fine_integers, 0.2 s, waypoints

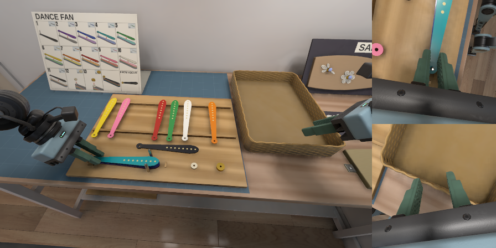R 489 -310 121, 42 29 -86, 56 -83 -1, 39. L 414 265 42, 0 -51 -86, -100 1 -1, 13. Base. Camera 215 4 433, 65 4 -76, 6 -100 0
48876,-31024,12107,-27557,-8482,-7531,3950,41431,26509,4150,19129,-19360,5276,1280,0,0,0

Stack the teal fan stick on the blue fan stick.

48874,-31020,12112,-27558,-8482,-7532,3950,41434,26508,3451,19101,-19394,5251,999,2,1,0
